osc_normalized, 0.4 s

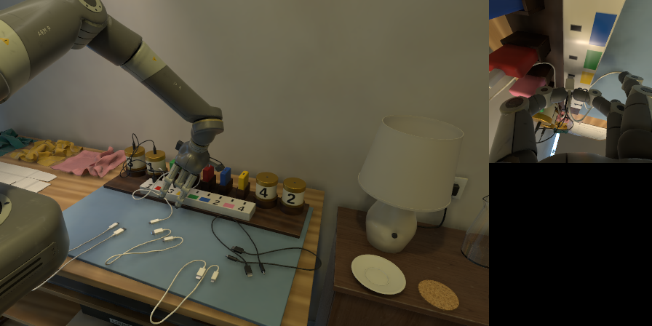R 706 74 99, 18 43 -89, -98 -2 -20, 9, tips 0 -18 159, 30 95 176, 0 14 161, -30 95 176. Base. Camera -74 -423 627, 84 30 -45, 36 -93 4

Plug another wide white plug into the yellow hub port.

[-0.002, 0.009, -0.013, 0.000, 0.000, 0.000, 1.00, 0.000, 0.000, 0.000, 0.000, 0.000, 0.000, 0.000, 0.000, 0.000, 0.000, 0.000, 0.000, 0.000, 0.000, 0.000]
